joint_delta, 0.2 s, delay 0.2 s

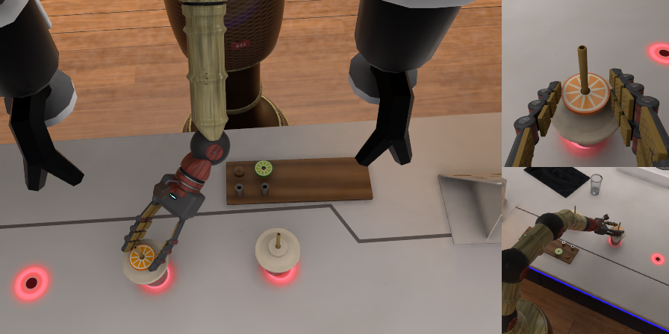R joints 16 33 55 52 -108 34 -45, 790 -372 1066, 48 -70 -53, -82 -57 0, 58. Torso joints 427. Camera 1152 -217 2049, -45 11 -89, 27 96 -2

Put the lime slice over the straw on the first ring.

R500500499500501500499514
